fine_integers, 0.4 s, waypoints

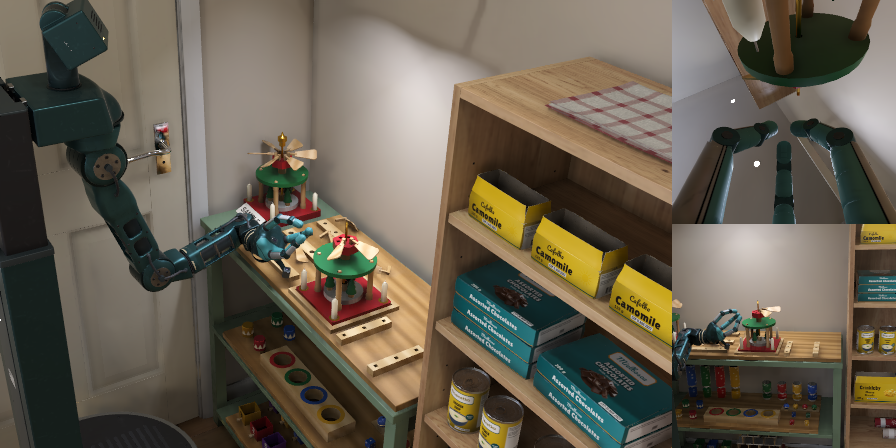R 485 -196 193, 34 -76 55, 59 63 50, 19, tips 0 -18 152, 15 9 152, -16 9 152. Base. Camera -422 -1644 1193, 50 71 -50, 83 -55 4
48534,-19634,19277,7822,6228,-4585,1900,0,-1763,15227,1534,886,15206,-1564,903,15214,0,0,0

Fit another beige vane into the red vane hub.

54422,-17296,16637,12641,2913,-1304,1932,0,-1780,15159,1551,922,15200,-1582,940,15204,-1,0,3
